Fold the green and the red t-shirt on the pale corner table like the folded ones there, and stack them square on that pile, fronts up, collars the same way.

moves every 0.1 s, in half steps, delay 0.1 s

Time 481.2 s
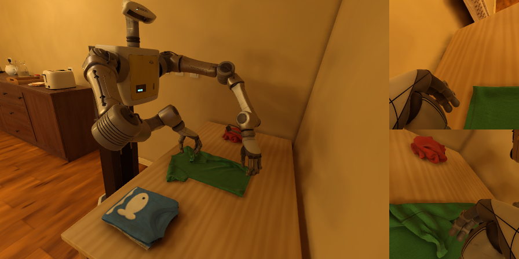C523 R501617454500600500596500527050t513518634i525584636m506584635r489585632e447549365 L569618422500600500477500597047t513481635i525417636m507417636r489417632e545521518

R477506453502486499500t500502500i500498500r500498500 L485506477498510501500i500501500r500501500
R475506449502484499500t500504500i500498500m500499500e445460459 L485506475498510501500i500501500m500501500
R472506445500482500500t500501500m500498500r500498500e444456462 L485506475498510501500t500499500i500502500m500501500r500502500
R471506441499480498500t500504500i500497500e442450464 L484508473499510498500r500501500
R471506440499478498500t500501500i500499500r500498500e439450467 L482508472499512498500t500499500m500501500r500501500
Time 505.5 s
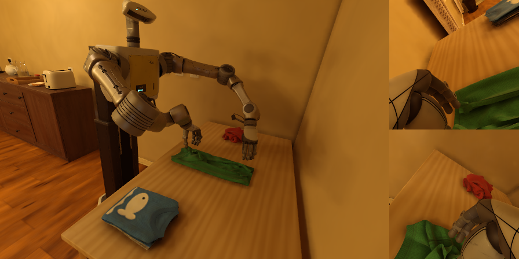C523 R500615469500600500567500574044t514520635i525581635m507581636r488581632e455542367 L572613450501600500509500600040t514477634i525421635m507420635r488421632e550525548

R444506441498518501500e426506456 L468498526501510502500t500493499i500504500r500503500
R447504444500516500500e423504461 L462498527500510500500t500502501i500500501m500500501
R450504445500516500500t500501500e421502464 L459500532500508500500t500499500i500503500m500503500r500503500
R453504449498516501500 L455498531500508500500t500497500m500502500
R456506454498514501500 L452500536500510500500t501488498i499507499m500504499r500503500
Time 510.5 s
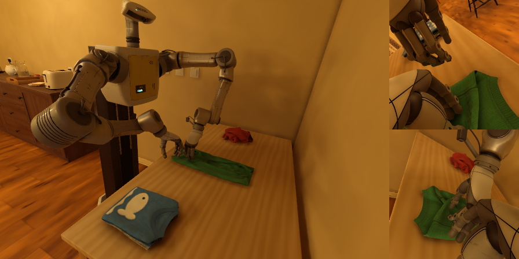C523 R479618446500600500583500556043t514521635i525580635m507581636r488581632e423544354 L505630468506599513540486590019t516467634i525432635m506432635r488431631e543502513

L502498514t499505500i500495500m500495500r500495500
L504498513498500501500t500502500i500499500m500499500r500499500
L504500513496500501500t499505500i500496500m500496500r500496500
L504500513495500504500t500502500i500499500m500499500r500499500
L504500513495500504500t499505500i500495500m500495500r500496500
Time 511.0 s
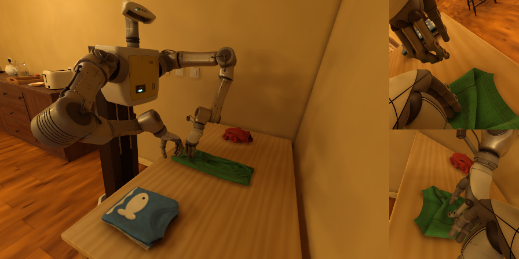C523 R479618446500600500583500556043t514521635i525580635m507581636r488581632e423544354 L506630471506599512540486590028t515471634i525427635m507427635r488426631e545503518

L504498515494500502500t500501500i500499500m500499500r500499500
L502498514494500502500t499504500i500496500m500496500r500496500
L501496510t500502500i500499500m500499500r500499500
L502490508498500501500t499505500i500495500m500495500r500495500
L500480506t500502500i500499500m500499500r500499500
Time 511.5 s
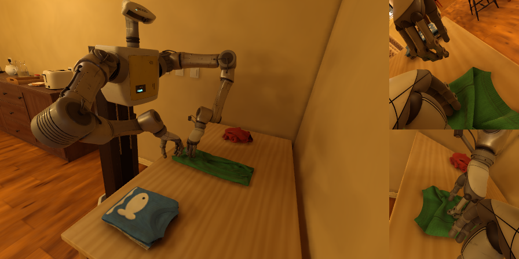C523 R479618446500600500583500556043t514521635i525580635m507581636r488581632e422544354 L507630473504600508541491591036t514475634i525423635m507423635r488423631e547505526

L499468504t499504500i500496500m500496500r500496500
L499460504t500501500i500499500m500499500r500499500
L499460504t499504500i500495500m500495500r500496500
L500468506498500501500t500501500i500499500m500499500r500499500
L501478512496490501500t499504500i500496500m500496500r500496500
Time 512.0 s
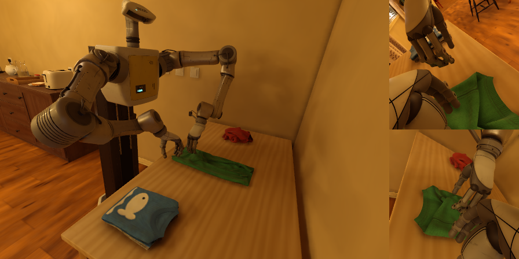C523 R479618446500600500583500556043t514521635i525580635m507581636r488581632e422544354 L507621474504600508541491591045t514480634i525418635m507418635r488418632e547498530

L501484518496480501500t500501500i500499500m500499500r500499500
L499488527496476501500t499505500i500496500m500496500r500496500e499486513
L499490534494476502500t500501500i500499500m500499500r500499500e506502538
L500492546494474502500t499504500i500497500m500497500r500497500e514518575
L500494554496474501500t500499500i500501500m500501500r500501500e516526597
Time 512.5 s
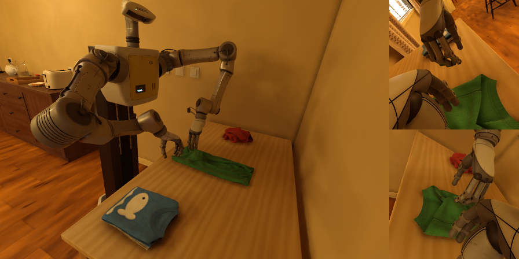C523 R479618446500600500583500556043t514521635i525580635m507581636r488581632e422544354 L508618480502600504524495597052t513483634i525415635m507415636r488415631e548495537

L501494562496474501500e510536613
L500494566494474500500t500497500m500502500e503536615
L499496571494474500500t501496500i500504500m500504500r500504500e496534621
L498498569496478501500t500495500i500502500m500502500e489530617
L498500546498486501500t501486498i499508499m500504499
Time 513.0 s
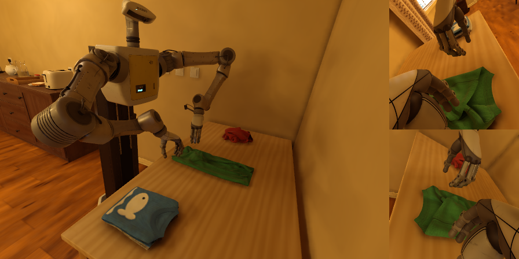C523 R479618446500600500583500556043t514521635i525580635m507581636r488581632e422544354 L508617496500600501501499600047t513481634i525417635m507418636r488417632e549503567

Lt500499500i500502500m500502500
Lt500493499i499505500m500504500
L499498498500500500500t499506501i500498501m500500501
Lm500499500
hold
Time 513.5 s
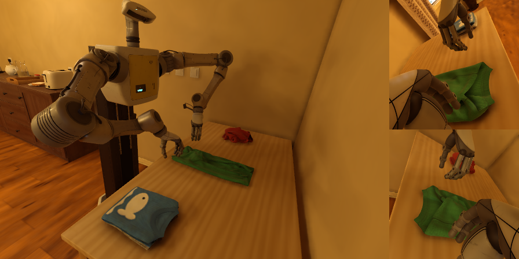C523 R479618446500600500583500556043t514521635i525580635m507581636r488581632e423544354 L508617500500600500497500600038t514475634i524421636m507421636r488419632e548504571

R497500505r500499500 L496500499
R501508518500502500500 L492510492500498500500e503522495
R505518534502504499500t500501500i500499500m500499500 L486520487498496501500e502544501
R507522542501506498500 L484524486498496499500e500558508
R505522540 L484524488496496499500e501556510
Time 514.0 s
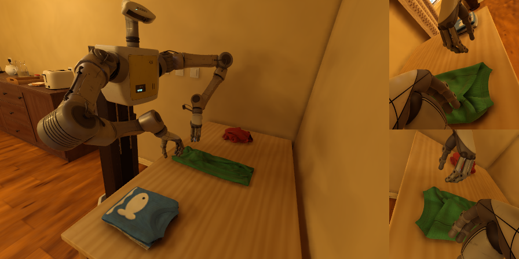C523 R480620450500600501584499555043t514521635i525580635m507580636r488580632e426551358 L506620498500600499495501600043t514479634i525420636m507419635r488419632e549511571

R504522536501504498500 L484524488496494499500e499554504
R504520530501506498500 L487522489e498548507
R503522524501506498500 L487522491498496499500e498544507
R503518518501504498500 L492520492498496501500e496538507
R502520514 L492522494498496501500e495538505
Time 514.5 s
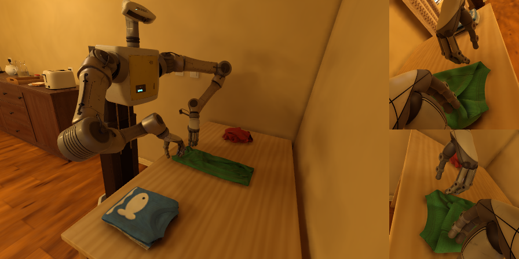C523 R481626458502600502586497551042t514522635i525580635m507580636r488580632e429562363 L503626495500600497491503600043t514479634i525420636m507419635r488419632e548523572

R503520510 L494520493e495534504
R502520508 L496518495e495528505
R502518506 L496516495e494528508
R500518506 L495518497e492530510
R499516504 L497516497e492528508
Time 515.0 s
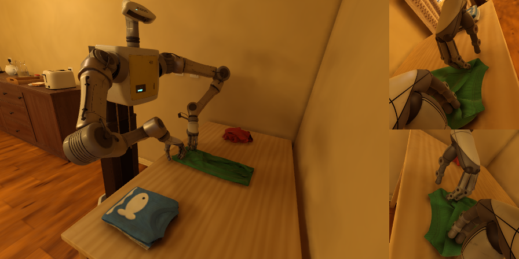C523 R483631460503600502586497550042t514522635i525580635m507580636r488580632e429566366 L503631494500600497490503599043t514479634i525420636m507419635r488419632e547531574

hold
L498502501
hold
hold
R500502500t501503499i500499500m500499500r500498500 L499500498t500498500i500502500m500501501r500502500
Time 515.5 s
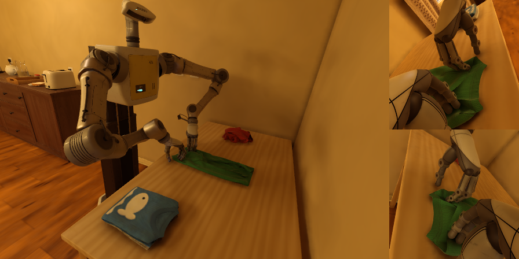C523 R483633461503600502586496550041t514522635i525579635m507579635r488580632e429566366 L502633493500600496490504599043t514479634i525420636m507420635r488419632e546533575

R501502502t501506499i500498500r500495500 L499500496t500496499i500503499m500501500r500505500e497508505
R503502503t501515497i500493499m500497499r500494500 L499500496t501486497i500508498m500503499r500507500
Rt500502500i500498500m500498500r500497500 L499500496t500497500i500503500m500502500r500502500
R502502501t500501501i500496501m500497501r500497500 L499500496t500498501i500503501m500504501r500503500
R502502501t500499501m500497501r500496500 L499500496t500501502i500502501r500504500
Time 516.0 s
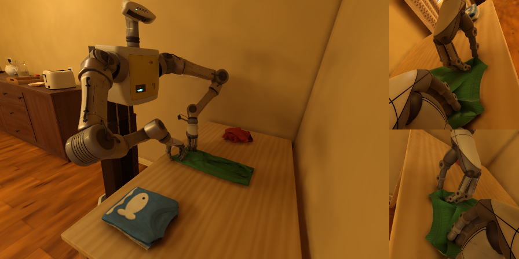C523 R484633461503600502586496550029t515529634i524574635m506575634r488575632e430567366 L503633492500600496490504599031t515472634i525426635m506424635r488424632e546534575

Ri500496501m500497501 L499500496t500498500i500504500m500504500
R502504501t501504500i500496500m500496501r500495500 L501502496t501496500i500504500m500505500r500505500
R502504501m500496500 L500502494t501496500i500504500m500505500
R502504501t500504499i500495499m500499500r500496500 L498500494t501496500i500504500m500504500r500504500
R502504501t501516495i499489496m500496498r500494500 L499500496t501496500i500503500m500504500r500504500
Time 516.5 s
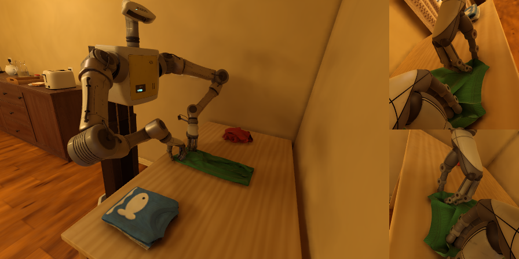C523 R485633462503600502586496550020t516533634i524568636m506569635r489569632e431567367 L503633491500600496490504599020t516468634i524432635m506430635r488431632e546534574

R502504501t503526490i498483494m500493497 L499502496t501496500i500504500m500504500r500504500
R503504503t502526490i498484495m500493498 L498502494t501496500m500504500r500504500
R503502503t501517493 L498500494t501496500i500504500m500504500r500504500
R502500501t501517493i499488496m500497500r500499500 L499500496t501496500i500503500m500504501r500504500
R502500501t501519492i499487495m500496499r500497500 L499500496m500504501
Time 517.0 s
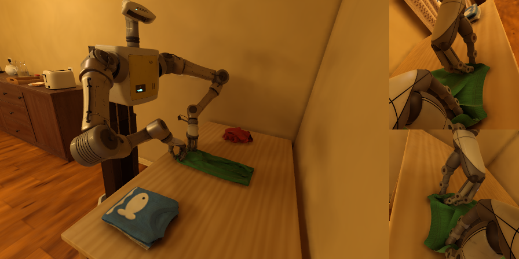C523 R486633463503600502586497550001t518545631i524561634m506563633r489563632e432567368 L503633489500600496490504599009t516462634i524438635m506436635r488437632e546534572

Rt501519491i499486495m500495499 Lt500495498i500503499m500501500r500503500
Rt501520491r500497500 Lt502483494i499509497m500504498r500504500
Rt501520491i498485495 L498502501t503474489i498514494m500506497r500504500
Rt502521491m499495499r500498500 Lt503473488i498515494m500507497
R500502500t502521490i497485494r500498500 Lt503474488
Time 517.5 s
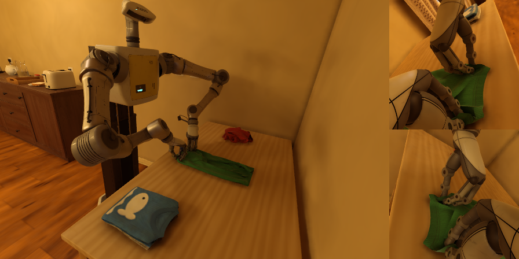C523 R486633463503600502586497550000t518545631i525560635m506560633r489559632e433567368 L503633489500600496490504599000t518456633i525441635m507438634r488442632e547534572

Rt502522490i497484493m500494498r500498500 Lt503474488
Rt502522490r500498500 Lt503474488i496516493m499507497r500501500
Rt502523490m500495498 Lt503474488r500502500
R498502501t502523490 Lt503474488m499508497
Rt502523490i496484494 Lt503474488
Rt502523490r500499500 L500500500t503474488
Rt502523489i497483493m500494498 Lt503474488
Rt502524489i497482493m500494498r500498499 Lt503474488i498518493
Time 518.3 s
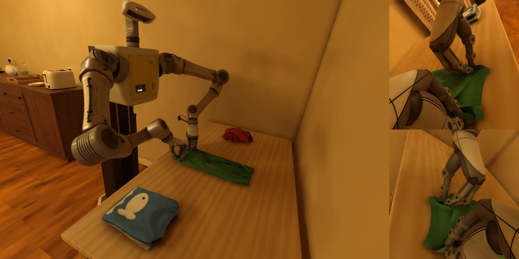C523 R486633463503600502586496550000t518546632i526560635m506559634r489557632e433567368 L503633489500600496490504599000t518455633i523440635m506439634r488444632e547534572

Rt502524489 Lt503474488
R498504501t502524489 Lt503474487
Rt503525488i498481492m500494497r500499500 Lt503473487r500501499
Rt503525488i498481492 Lt503473487m500507497
Rt503525488m499493497r500499500 Lt503473487
Rt503525488m499493497r500499500 Lt503473487
Rt503525488 Lt503473487
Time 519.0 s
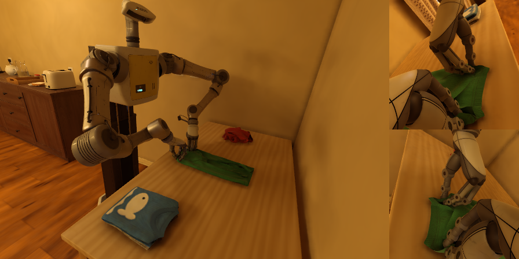C523 R486633463503600502586496550000t518546632i525559636m506559634r489555631e433567368 L503633489500600496490504599000t518455633i523440636m506440634r488444631e547534572

R503496495499500502500t503525488 L502494499502500501500t503473487i499518492
R509486493499496504500t503525488 L507484496503502503500t503473487
R513478494500494506500t503525488 L511474493505504503500t503473487r500501500
R513470494500494506500t503525488i497481492e537452490 L512470490505504503500t503473487m499508496
R513468494500494506500t503525488 L512468490505504505500t503473487
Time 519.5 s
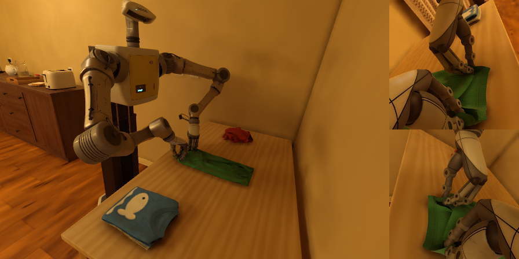C523 R488630462499600502585499553000t518546632i524559636m506559634r489554631e438561366 L505629488498600499492501600000t518455633i527441635m507439635r488445631e548528570

R515468494500494508500t503525488 L514468492505502505500t503473487
R517466493502494508500t503525488m500493497r500499500 L514466492504504505500t503474488m500508497
R518464491502492506500t503525488 L516464491504506505500t503475488e506446484
R518462491504492505500t503525488 L518462491504508505500t503475488e503442487
R520460490504492505500t503525488 L518462489502508506500t503475488m500509496e502444485
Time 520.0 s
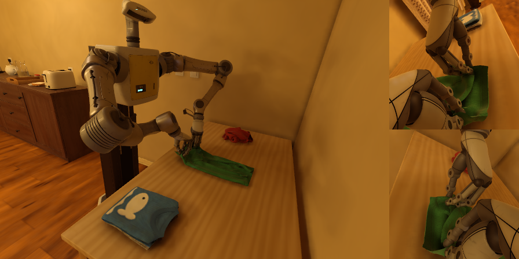C523 R492622460494600503581504558000t518546632i526558636m506559634r489553631e445547363 L509621486494600503496497600000t518453632i528440636m506439635r488445631e549515567

R522460490504494505500t503525488 L520460488502506506500t503475488e499448490
R523460487504494505500t503525488 L522460490502506506500t503475488i494519492r500501500e497448490
R525460487504492505500t503525488 L524462489502508506500t503475488
R527462486503492503500t503525488 L524464489504508505500t503475488
R529466486502496506500t503525488 L525466487504504505500t503475488
